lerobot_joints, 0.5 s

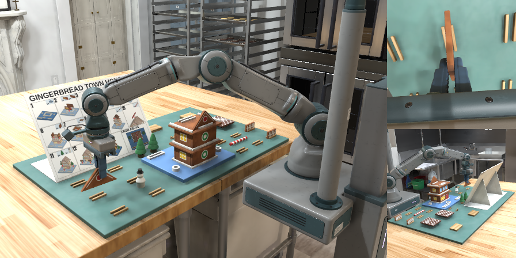R joints -48 55 16 56 -14 71 -24, 442 555 991, 0 1 -100, 100 -8 0, 8. Torso joints 555. Base. Camera -483 1089 1547, 66 -66 -37, -71 -71 0
{"j1.pos": -48.2, "j2.pos": 54.9, "j3.pos": 16.0, "j4.pos": 55.6, "j5.pos": -13.7, "j6.pos": 70.7, "j7.pos": -23.6, "grip.pos": 7, "t1.pos": 555.1, "forward.pos": 0.0, "left.pos": 0.0, "turn_left.pos": 0.0}

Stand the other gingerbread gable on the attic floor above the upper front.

{"j1.pos": -46.2, "j2.pos": 39.1, "j3.pos": 7.4, "j4.pos": 75.2, "j5.pos": -5.2, "j6.pos": 65.9, "j7.pos": 12.9, "grip.pos": 8, "t1.pos": 555.1, "forward.pos": 0.1, "left.pos": 0.0, "turn_left.pos": 0.0}
